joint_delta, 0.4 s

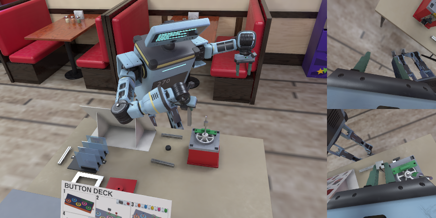R joints 102 35 -63 105 111 -91 -57, 427 -76 288, -30 47 -83, 80 60 5, 18. L joints 112 81 -58 126 104 -104 22, 378 370 344, 15 -8 -99, -42 -91 0, 62. Torso joints 416. Base. Camera 1315 -723 1074, -71 39 -58, 51 86 -5

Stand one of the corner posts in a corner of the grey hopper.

R479474481503470514390484 L500500500500500501500500 B500500500
